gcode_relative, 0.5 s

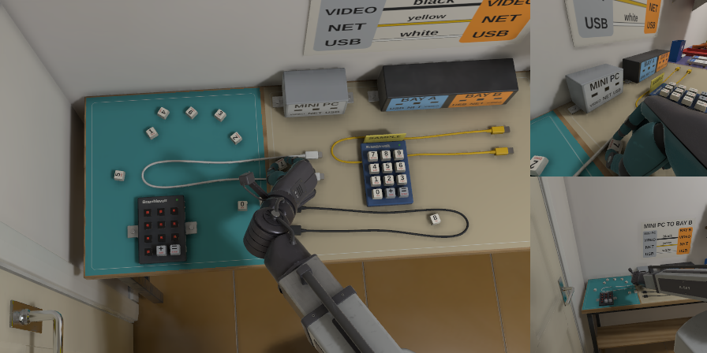R 692 43 19, 60 10 -79, 16 -99 0, 0, tips 16 33 121, 16 62 122, 7 32 74, -8 29 67, -17 31 59. Base. Camera 322 224 1340, 26 -10 -96, -34 -94 1

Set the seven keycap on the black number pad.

G91 G1 X2.1 Y22.5 Z24.6 A-0.1 B0.1 C13.0 S0.0
M100 (thumb) 0.1 -0.3 1.0
M100 (index) -0.2 2.3 0.0
M100 (middle) 0.1 1.1 2.2
M100 (ring) -0.6 0.5 2.8
M100 (little) 0.0 0.2 2.1
